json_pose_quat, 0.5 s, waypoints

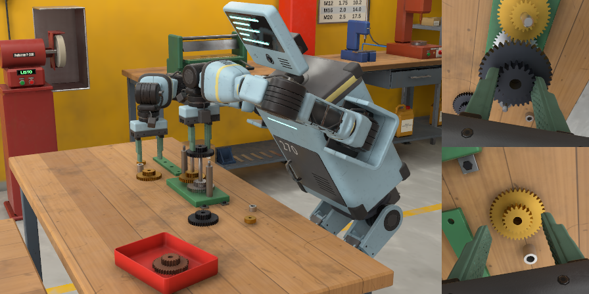R 552 -202 75, 1 0 -100, 100 -1 1, 58. L 478 26 158, 0 1 -100, -100 1 0, 38. Base. Camera 1216 1617 643, -44 -86 -27, -89 45 0
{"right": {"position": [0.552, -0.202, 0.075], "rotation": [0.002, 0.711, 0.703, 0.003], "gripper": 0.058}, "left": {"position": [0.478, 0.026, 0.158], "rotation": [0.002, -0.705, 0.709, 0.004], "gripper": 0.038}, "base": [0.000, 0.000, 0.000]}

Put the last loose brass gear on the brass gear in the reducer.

{"right": {"position": [0.552, -0.202, 0.074]}, "left": {"position": [0.478, 0.027, 0.129], "gripper": 0.028}}
